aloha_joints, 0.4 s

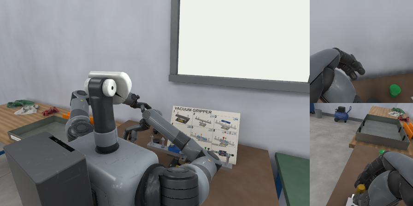R joints 68 13 -52 99 96 -75 8, 340 226 143, -48 -1 -88, -4 100 1, 8, tips 16 36 123, 25 61 125, 6 60 125, -14 42 56. L joints 93 82 -101 80 129 -29 27, 719 373 166, 17 -58 -79, -97 -26 -1, 64, tips 17 -7 123, 27 -87 125, 6 -87 124, -13 -40 66. Torso joints 588. Base. Camera -213 -370 648, 76 56 -31, 59 -81 -1
[1.625, 1.433, -1.761, 1.394, 2.247, -0.506, 0.473, 0.66, 0.017, -0.007, 0.123, 0.027, -0.087, 0.125, 0.006, -0.087, 0.124, -0.013, -0.040, 0.066, 1.186, 0.223, -0.908, 1.736, 1.671, -1.300, 0.138, 0.08, 0.016, 0.036, 0.123, 0.025, 0.061, 0.125, 0.006, 0.060, 0.125, -0.014, 0.042, 0.056, 0.588, 0.000, 0.000, 0.000]

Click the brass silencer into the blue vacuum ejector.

[1.626, 1.434, -1.763, 1.395, 2.245, -0.506, 0.475, 0.66, 0.017, -0.007, 0.123, 0.027, -0.087, 0.125, 0.006, -0.087, 0.124, -0.013, -0.041, 0.066, 1.159, 0.468, -0.756, 1.949, 1.653, -1.307, 0.388, 0.00, 0.021, 0.068, 0.108, 0.024, 0.044, 0.118, 0.006, 0.045, 0.117, -0.013, 0.042, 0.056, 0.588, 0.000, 0.000, -0.001]
